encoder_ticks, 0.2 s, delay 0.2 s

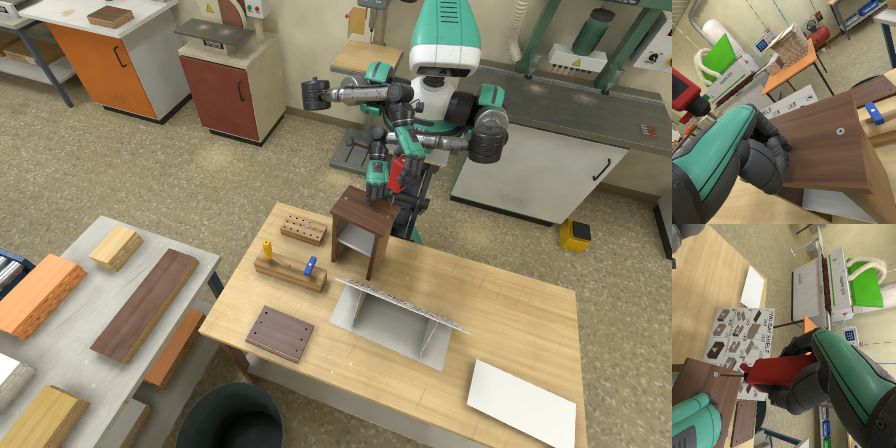R joints 109 32 -73 102 81 -79 4, 475 -10 514, 37 -21 -91, 49 87 0, 38, tips 15 19 124, 21 72 126, 4 72 125, -12 68 121, -28 69 109. L joints 108 2 -101 104 -128 99 -65, 443 -92 334, 32 6 -95, -91 -24 -33, 0, tips 21 -44 80, 16 -53 126, 6 -44 75, -10 -40 66, -22 -39 60. Torso joints 355. Base. Camera 1208 30 1209, -58 -18 -80, -33 94 3
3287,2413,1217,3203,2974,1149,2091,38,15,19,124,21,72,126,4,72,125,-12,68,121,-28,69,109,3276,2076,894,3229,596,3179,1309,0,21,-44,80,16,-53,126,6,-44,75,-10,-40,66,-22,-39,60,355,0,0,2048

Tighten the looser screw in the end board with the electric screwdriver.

3288,2411,1212,3191,2979,1150,2082,23,15,32,122,21,64,124,4,69,124,-12,67,121,-28,69,109,3260,2072,878,3217,598,3165,1306,0,22,-45,80,16,-52,125,6,-44,75,-10,-41,66,-22,-39,60,354,0,0,2048
